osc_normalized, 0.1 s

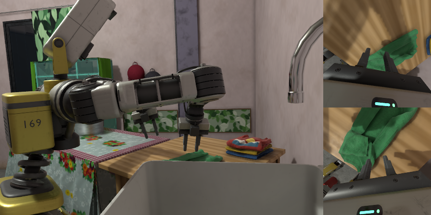R 479 -114 113, 9 29 -95, 83 -55 -9, 34. L 445 112 137, 29 -3 -96, 77 -58 25, 39. Base. Camera -187 -873 400, 57 81 -12, 81 -58 -5

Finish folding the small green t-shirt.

[-0.047, -0.001, -0.004, -0.012, -0.007, 0.078, 0.32, -0.034, -0.024, -0.009, -0.030, 0.035, 0.071, 0.28, 0.000, 0.000, 0.000]
